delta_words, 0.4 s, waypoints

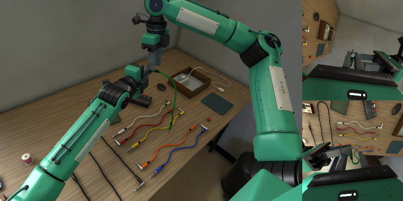R 58 363 604, 11 99 -10, 51 3 86, 38. L 36 385 601, 49 3 87, -7 -99 8, 12. Camera 735, 8 67 74, 99 -12 0

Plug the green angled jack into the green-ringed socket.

R right 0 L right 0 tipaway 0 close 12
